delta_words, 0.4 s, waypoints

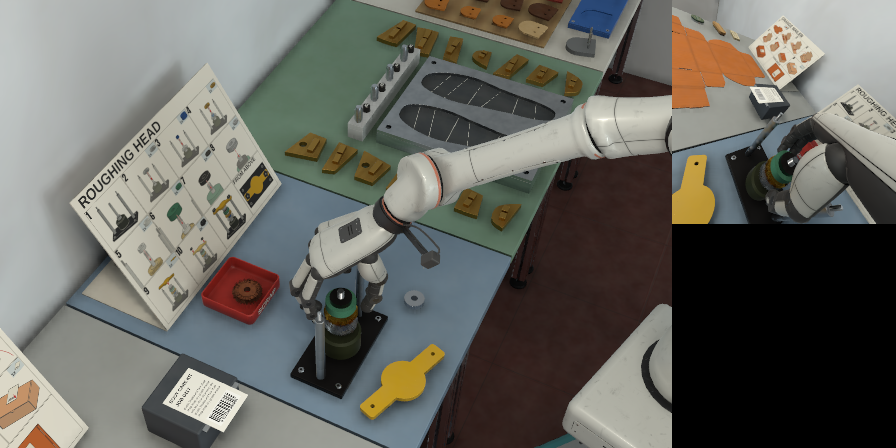R 11 1232 951, 0 100 -2, -99 0 -12, 64, tips 21 25 176, 34 111 178, 9 110 178, -14 58 83, -32 58 74. Base. Camera 1350, 0 73 68, 100 0 0

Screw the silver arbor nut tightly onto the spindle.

R up 20 open 2t500499500i499499500m500501500r500500508l501497509 B500500500
